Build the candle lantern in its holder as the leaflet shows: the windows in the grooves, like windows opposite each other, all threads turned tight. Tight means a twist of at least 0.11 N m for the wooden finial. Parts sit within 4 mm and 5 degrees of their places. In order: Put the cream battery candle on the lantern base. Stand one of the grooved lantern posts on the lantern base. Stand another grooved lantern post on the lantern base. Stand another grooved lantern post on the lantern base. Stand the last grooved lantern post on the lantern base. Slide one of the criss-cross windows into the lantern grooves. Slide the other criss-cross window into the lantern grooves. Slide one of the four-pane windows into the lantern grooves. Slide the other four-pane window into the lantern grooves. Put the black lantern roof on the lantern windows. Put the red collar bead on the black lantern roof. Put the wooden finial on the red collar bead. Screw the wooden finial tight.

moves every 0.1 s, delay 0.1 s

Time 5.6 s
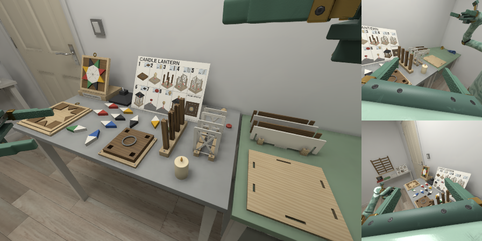C536 R523496305434507575575500566110e615537251 L423550316593506535535502406110e381588238 E522536

hold
R500498499 L500498499
R500494498e498497500 L500495499e500496500
R499490498e497493499 L500490499e499492500
R499486498e497489497 L499486499e498487499
R499483498e497486495 L499482499e498483499
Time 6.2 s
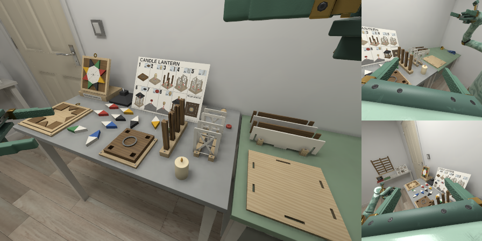C536 R524496306434507575575500566110e615537252 L423550316593506535535502406110e381588239 E522536

R500478499501500500500e496482494 L500479499501500500500e498480499
R500474499e496479494 L500475498e497478500
R500472499e495477495 L500472499e495477502
R500475499e495478495 L500475500e496478501
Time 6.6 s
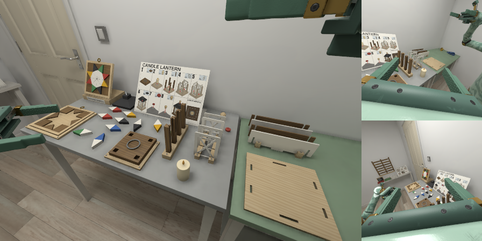C536 R525495309434506575575499566110e615538253 L424549320593506535535502406110e382588243 E522536

R500479499e496481495 L500478500e497479499
R500480499e497481495 L500479499e498480499
R500478500e497480495 L500478499e498479499
R500478500e497480495 L500478499e498478499
